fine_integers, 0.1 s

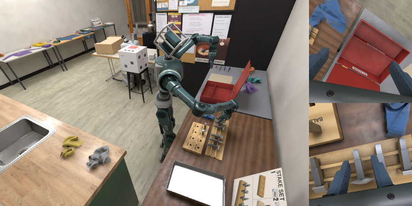R 468 -277 90, -31 10 -95, 33 94 0, 38. L 402 107 428, 0 0 -100, 0 100 0, 110. Base. Camera 121 -1238 1005, -16 78 -61, 99 14 -7
46774,-27656,9004,-4686,-27757,-753,3768,40246,10723,42784,7,31406,3,11000,0,0,0

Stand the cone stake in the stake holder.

48314,-26030,8480,-4584,-27228,-939,3768,40239,10723,42781,6,31412,-5,11000,-3,-2,0
